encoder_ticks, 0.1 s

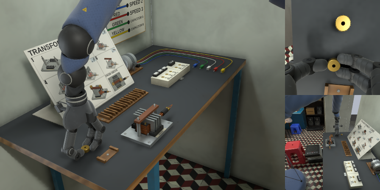R joints -51 136 20 104 -45 17 -76, 728 -491 823, 0 0 -100, -81 -58 0, 17, tips 0 -21 159, 15 19 160, -15 18 160. Torso joints 620. Camera 834 262 1390, -34 -82 -46, -92 40 -5
1469,3594,2271,3231,1538,2241,1186,17,0,-21,159,15,19,160,-15,18,160,620

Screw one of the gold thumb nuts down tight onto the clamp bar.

1469,3594,2270,3231,1538,2241,1185,0,0,-16,156,15,15,158,-15,15,158,620
